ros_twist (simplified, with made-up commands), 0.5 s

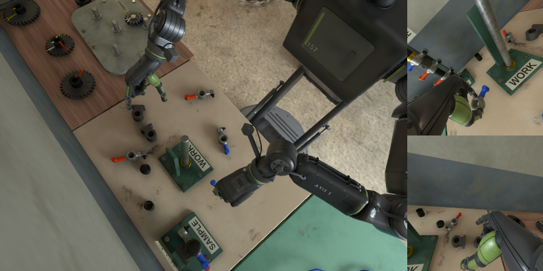R 560 -236 133, 16 39 -91, 92 -38 0, 61, tips 15 -5 124, 15 99 125, 6 44 74, -10 41 66, -21 39 60. L 525 100 62, 1 1 -100, -99 17 0, 13, tips 15 -27 124, 15 -67 125, 7 -44 65, -10 -40 58, -22 -41 52. Camera 688 134 796, -27 -26 -93, -78 62 6

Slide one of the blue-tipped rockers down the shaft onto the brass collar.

right_twist: {linear: {x: 0.000, y: 0.000, z: 0.000}, angular: {x: 0.00, y: 0.00, z: 0.00}}
right_gripper: {position: 0.061}
right_thumb: {thumb_x: 0.000, thumb_y: 0.000, thumb_z: 0.000}
right_index: {index_x: 0.000, index_y: 0.000, index_z: 0.000}
right_middle: {middle_x: 0.000, middle_y: 0.000, middle_z: 0.000}
right_ring: {ring_x: 0.000, ring_y: 0.000, ring_z: 0.000}
right_little: {little_x: 0.000, little_y: 0.000, little_z: 0.000}
left_twist: {linear: {x: -0.006, y: 0.006, z: 0.001}, angular: {x: -0.01, y: 0.00, z: 0.69}}
left_gripper: {position: 0.000}
left_thumb: {thumb_x: 0.001, thumb_y: -0.003, thumb_z: -0.001}
left_index: {index_x: 0.000, index_y: 0.000, index_z: 0.000}
left_middle: {middle_x: 0.000, middle_y: -0.001, middle_z: -0.002}
left_ring: {ring_x: -0.001, ring_y: -0.004, ring_z: -0.003}
left_little: {little_x: 0.000, little_y: -0.001, little_z: -0.002}
